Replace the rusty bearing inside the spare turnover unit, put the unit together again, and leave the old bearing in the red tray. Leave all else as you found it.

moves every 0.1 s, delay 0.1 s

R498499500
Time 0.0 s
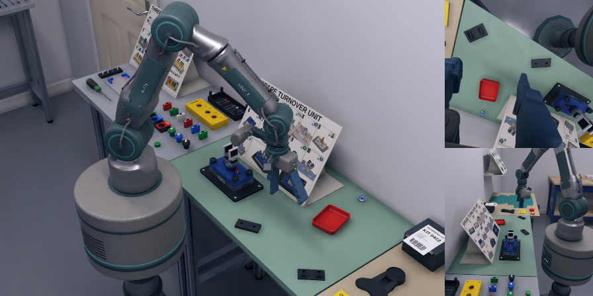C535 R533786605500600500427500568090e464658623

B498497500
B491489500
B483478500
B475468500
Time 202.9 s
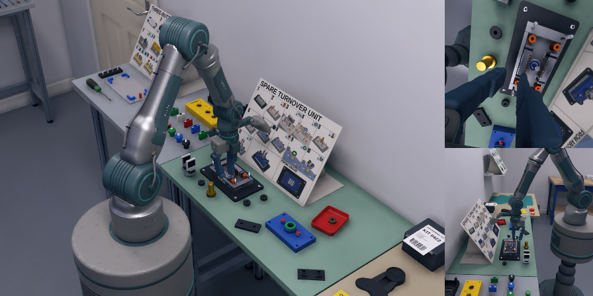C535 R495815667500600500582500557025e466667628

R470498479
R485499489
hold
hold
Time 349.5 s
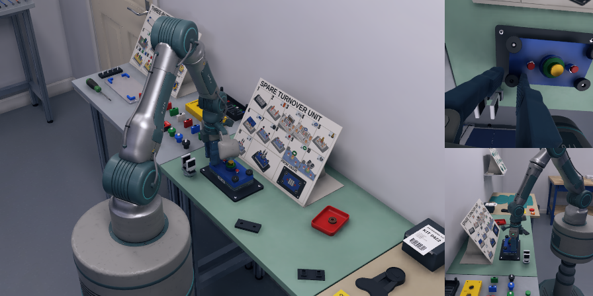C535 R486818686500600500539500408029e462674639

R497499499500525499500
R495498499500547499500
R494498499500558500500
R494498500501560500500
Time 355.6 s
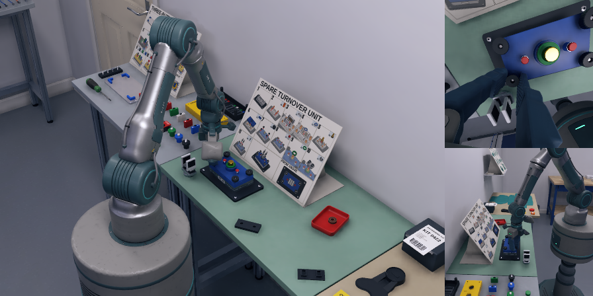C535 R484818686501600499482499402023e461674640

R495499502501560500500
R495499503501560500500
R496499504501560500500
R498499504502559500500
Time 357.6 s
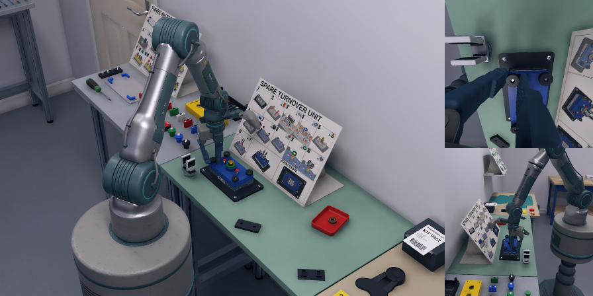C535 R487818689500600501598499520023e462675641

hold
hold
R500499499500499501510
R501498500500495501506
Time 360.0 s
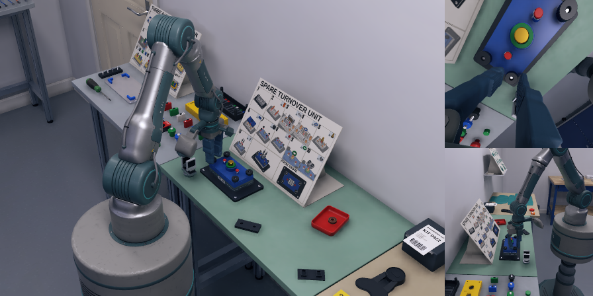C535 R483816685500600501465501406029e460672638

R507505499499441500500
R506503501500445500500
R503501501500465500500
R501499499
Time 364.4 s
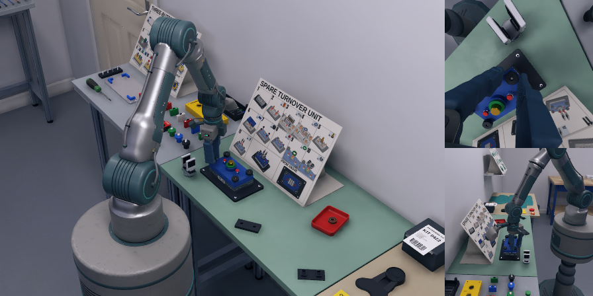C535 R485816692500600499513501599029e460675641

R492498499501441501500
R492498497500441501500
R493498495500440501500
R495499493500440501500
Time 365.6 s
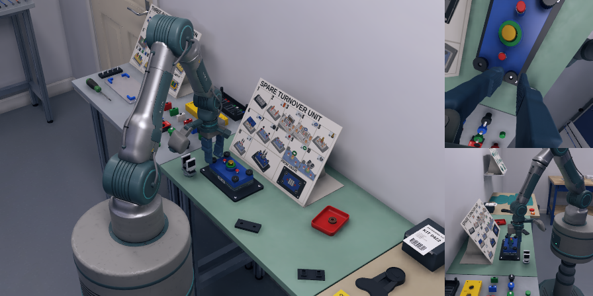C535 R482816686500600501444500417029e460672638

R507505497500440500500
R507505499500440500500
R506503500500445499500
R503501500500465499500
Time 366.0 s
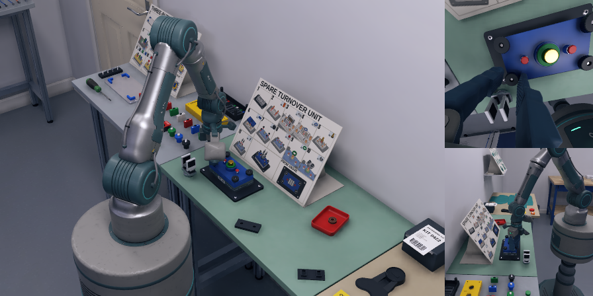C535 R485818685500600500528500404029e462674639

hold
hold
hold
R500499500500500500471
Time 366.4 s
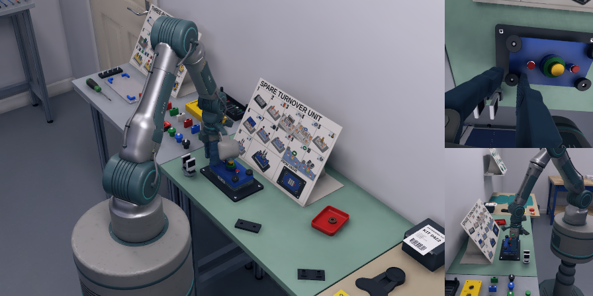C535 R486818685500600500539500408029e462674639

R499499500500504500500
R497499500500525500500
R495499499500548500500
R494498500500558500500
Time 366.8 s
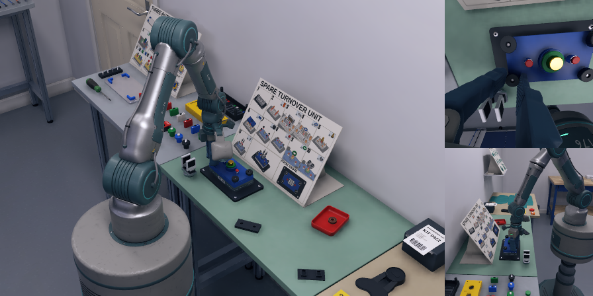C535 R485818686500600499504499400023e461674640

R494498501501560500500
R495498502501560500500
R495498503501560500500
R497498504501560499500
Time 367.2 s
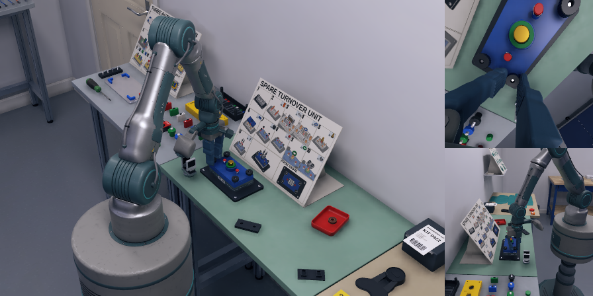C535 R482818687500600499424499435023e460674640

R498498504501559499500
R499498504501559499500
R500498504501559499500
R502498504501560499500
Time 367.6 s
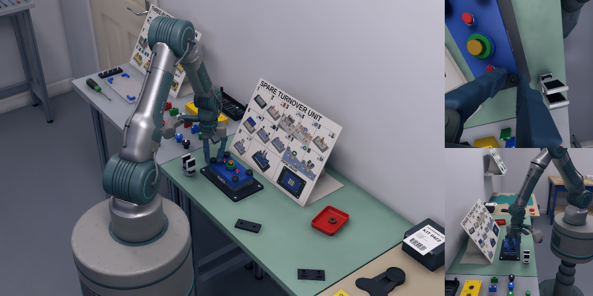C535 R482818689499600499402499518023e460675641

R503498504501560498500
R504498503500559498500
R504498502500559498500
R505498500499559498500
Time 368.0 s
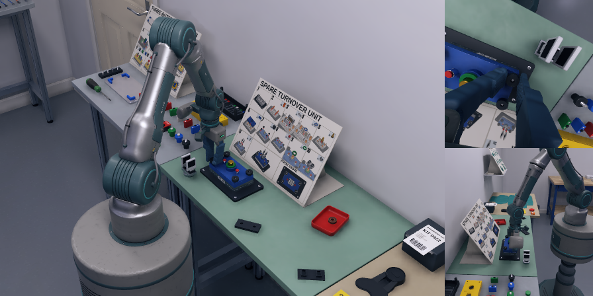C535 R483818691499600500453499588023e461675642

R505498499499560499500
R505498498499560499500
R505498497499559499500
R505498495499559499500
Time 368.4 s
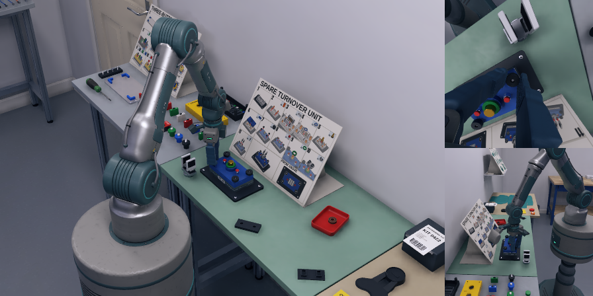C535 R486818691500600501540499592023e462676642

R504498494499560500500
R503498494498560500500
R501498494498555500500
R500498495499534500500
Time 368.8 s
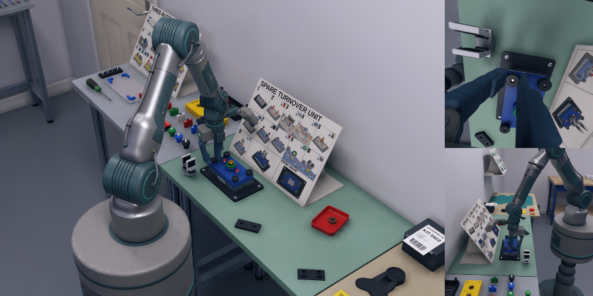C535 R487818689500600501596499529023e462675641

R499498497499512500500
hold
hold
R500498499500500501510
R501498499500496501506
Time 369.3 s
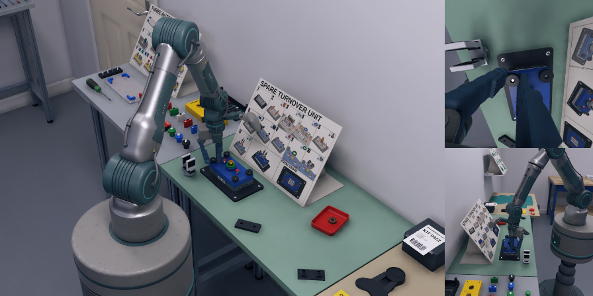C535 R487818689501600500598499518023e462675641

R500497502500477500500
R499495504501457499500
R497494505502448498500
R496494504502446498500
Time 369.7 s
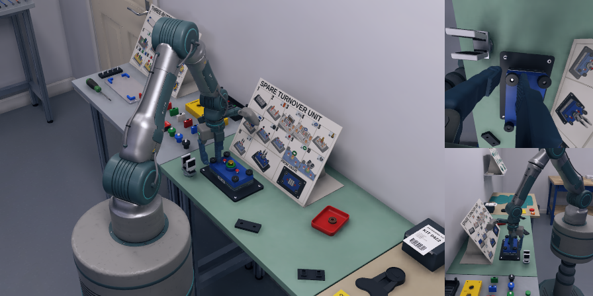C535 R487817691501600501582498557033e461675641

R495496503502446499500
R494498502503446500500
R493500500503446500500
R493502499503447501500
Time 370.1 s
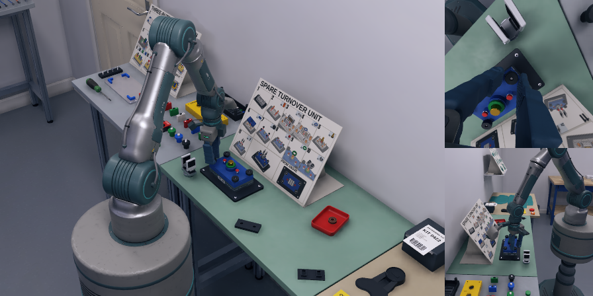C535 R485816692501600505515494599029e460674640

R494503497503447501500
R495504495503450502500
R497502496502468502500
hold
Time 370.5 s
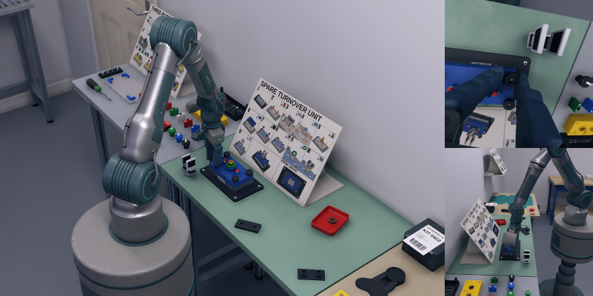C535 R483818691495600508444491582029e462674640

R500498499500498500500
hold
hold
R500499498500501500471
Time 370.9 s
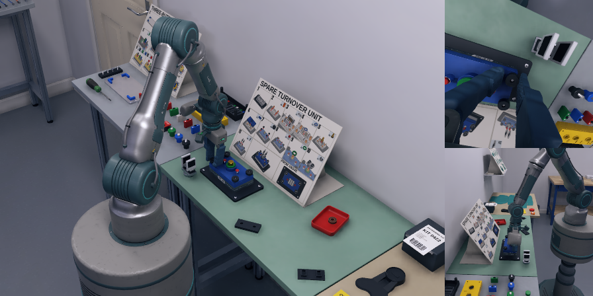C535 R483818691494600508440490580029e462674640

R500499498500504500500
R502499499500518500500
R504499499500534500500
R505499500500542500500
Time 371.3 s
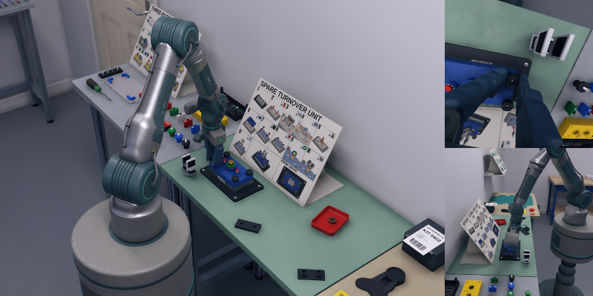C535 R483818691496600509464490593022e462674640

R505499499500544499500
R505499499500543499500
R504499498500541499500
R504499497500537500500
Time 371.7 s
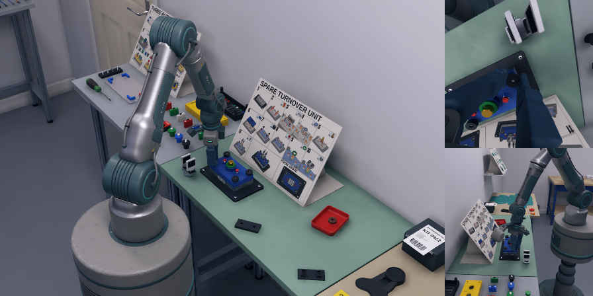C535 R485818692502600509525491596022e461674640

R503499497500530500500
R502499498500518500500
hold
R500499498
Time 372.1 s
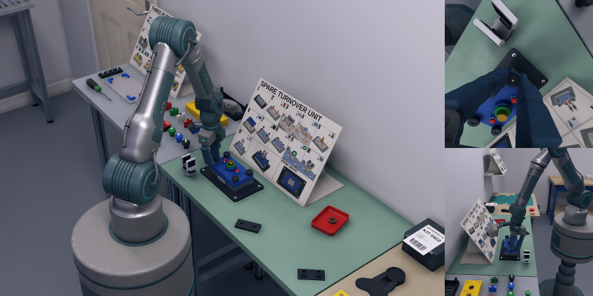C535 R486818691504600508550491586022e461674640

hold
R500499498501502500540
R500499498501502500540
R500499498500502500540
R500499498500502500540
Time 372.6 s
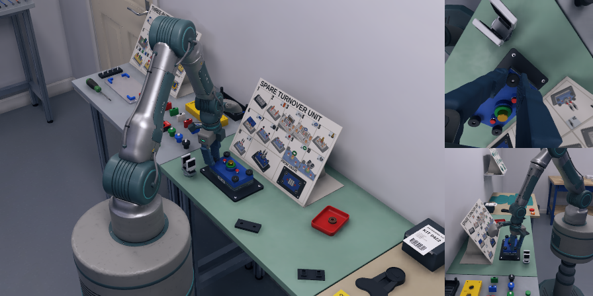C535 R486818691505600508551491586038e461674640

R500499498500501500528
hold
R499497498500499500500
R499486499500497500500
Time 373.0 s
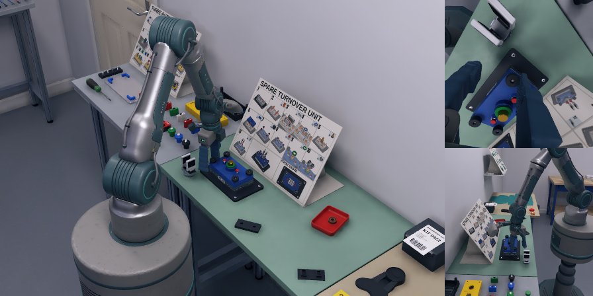C535 R486818691505600508551491585066e460674640

R495474500500492500500
R482473502499477500500
R468482504497462501500
R458490506495452501500
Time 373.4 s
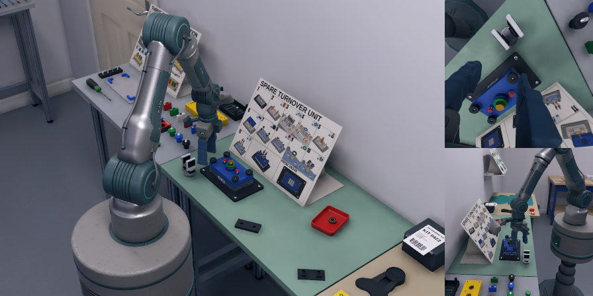C535 R479809692502600507521493597066e455669635

R454494506495448501500
R454499505496449500500
R460504503497455500500
R476504501498472500500
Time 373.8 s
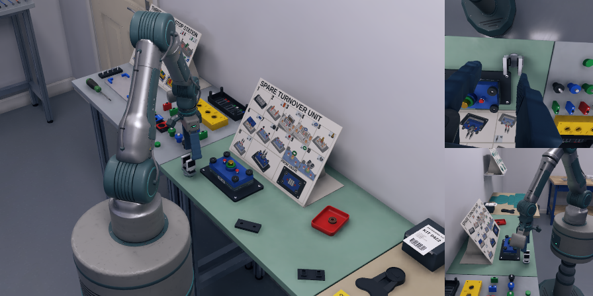C535 R460809695501600501450500587066e446669639

hold
hold
hold
R500505499
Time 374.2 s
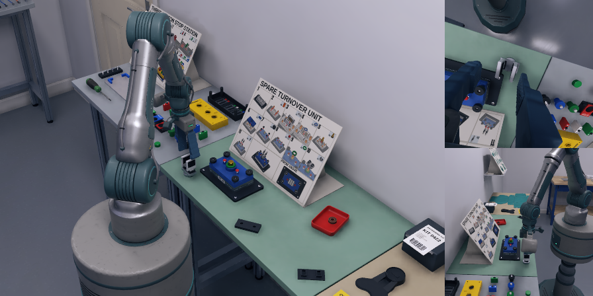C535 R458809695500600500443500582066e445669639

R500513499
R500525499
R500533499
R500537499
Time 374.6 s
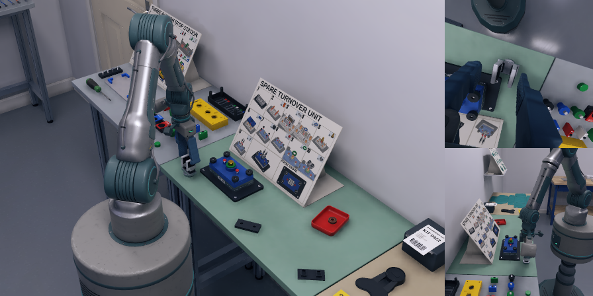C535 R458820695500600500443500582066e446675646

R500535498
R501524497
R501511496
R501503497
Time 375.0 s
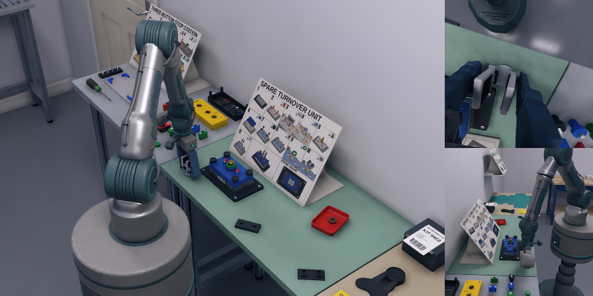C535 R459831695500600500443500582066e448682653

hold
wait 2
R500498499500500500460
R500498499500500500460
R500498499500500500460
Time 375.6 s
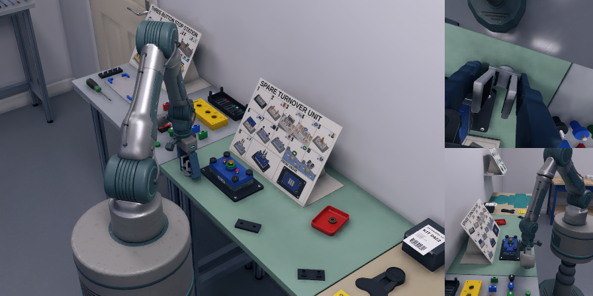C535 R459831695500600500443500582066e448682653

R500499498
R500499498500500500460
R500499498500500500490
R501497498500500500490
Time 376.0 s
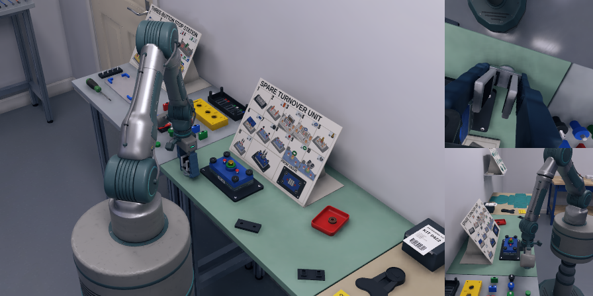C535 R459831695500600500443500582052e448682653

R503486498500500500490
R508473497
R519463493
R530460491
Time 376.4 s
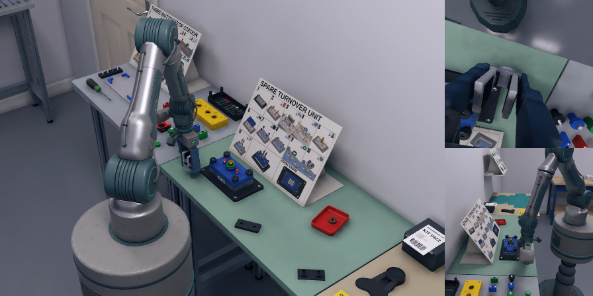C535 R463822694500600500443500582052e449676646

R538464490
R542471489500500500500
R546479487
R548485486
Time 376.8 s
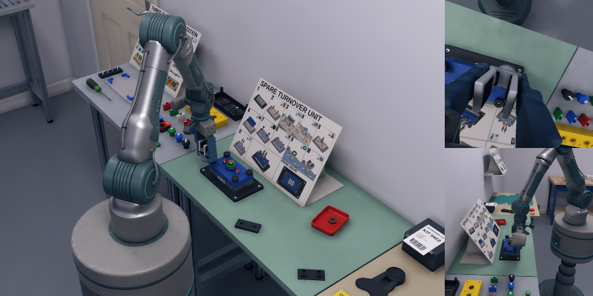C535 R480809689499600501443499582052e457669636

R546492487
R539497489
R523500493
hold
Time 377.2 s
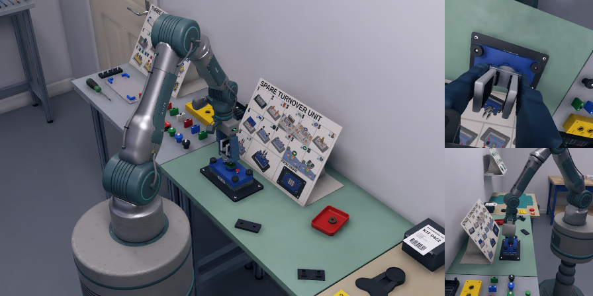C535 R496808685499600500443499582052e464670633

R500498499
hold
R499499499
R499503499
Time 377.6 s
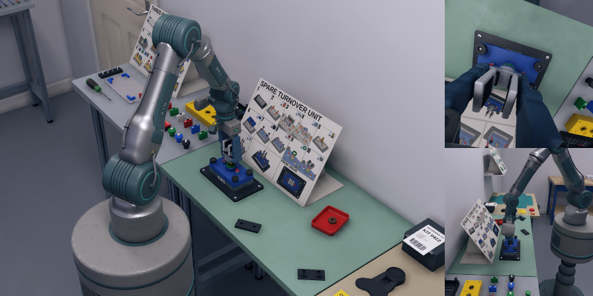C535 R496808685500600500443500582052e464670633

R499507500
R500508500500499500500
R500507500
R500507499
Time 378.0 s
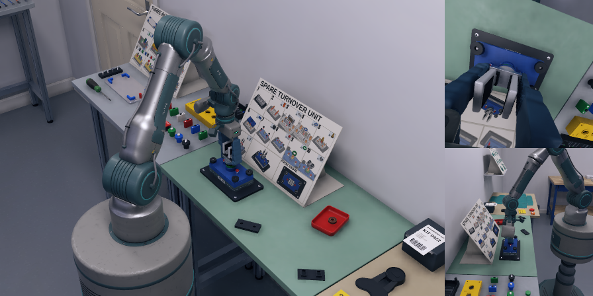C535 R497811685500600499442501582052e465672635

R499509500
R499510500
R498512500
R498511500
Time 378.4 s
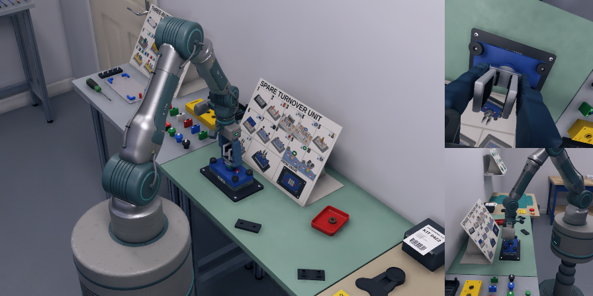C535 R497813685501600499442502582053e466673637

hold
hold
R498503500
R498498500
R498495500
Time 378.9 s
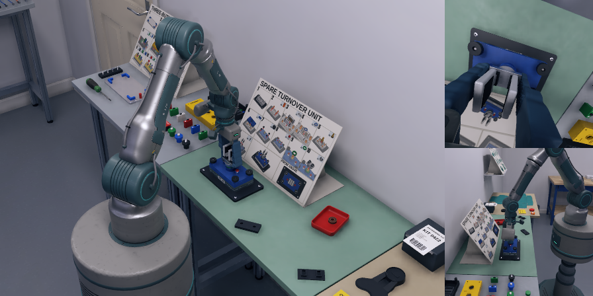C535 R497813685501600499442501582053e466673636

R499493500
R499493500
hold
hold
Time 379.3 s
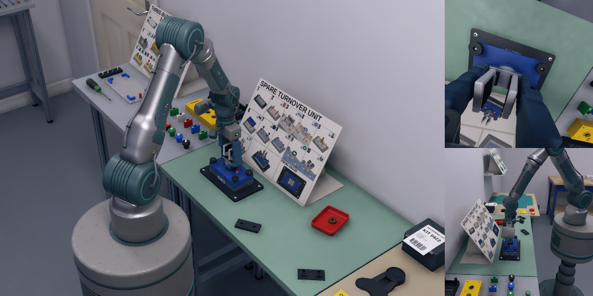C535 R497812685500600500442500582052e466672635

R499499500
R499501500
R499501500
hold
hold
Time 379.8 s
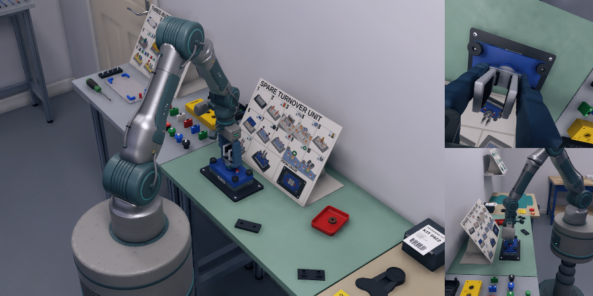C535 R497813685500600500442500582052e466673636

R499499500500500500537
hold
hold
hold
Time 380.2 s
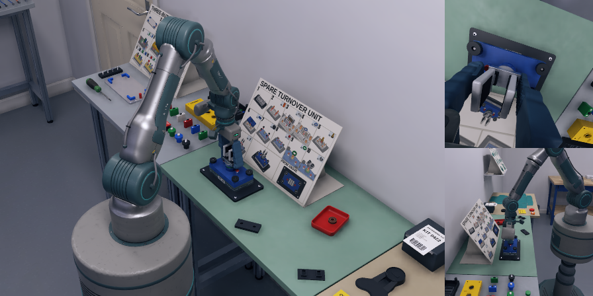C535 R496813685500600500442501582087e466673636

R500496499
R499484499
R499469500
R498455499
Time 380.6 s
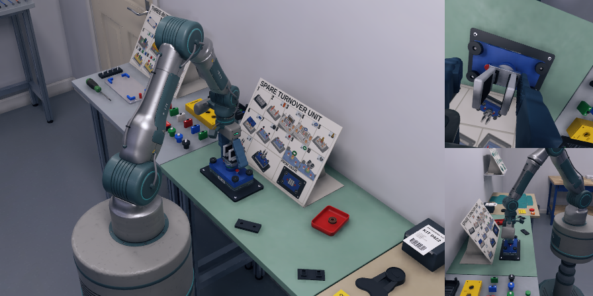C535 R496809685500600500442500582090e464670633

R496450497
R488455490
R479464483
R473471479
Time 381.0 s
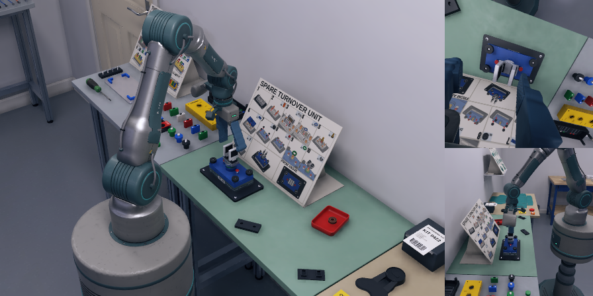C535 R493790683501600500442500582090e455660620

R473476480
R483485487
hold
hold
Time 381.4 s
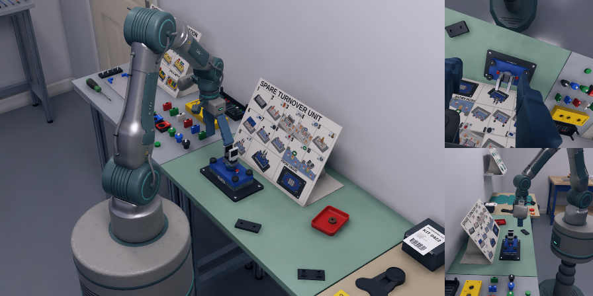C535 R484782676501600500442500582090e449656613

hold
hold
hold
hold
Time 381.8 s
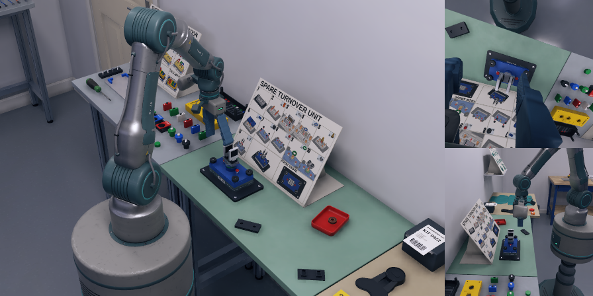C535 R484782677500600500442500582090e449656613

hold
hold
hold
hold
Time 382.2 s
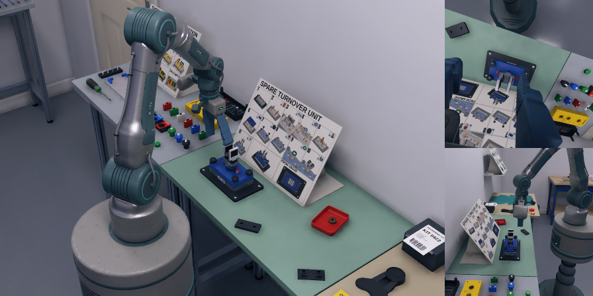C535 R484782677500600500442500582090e449656613

hold
hold
hold
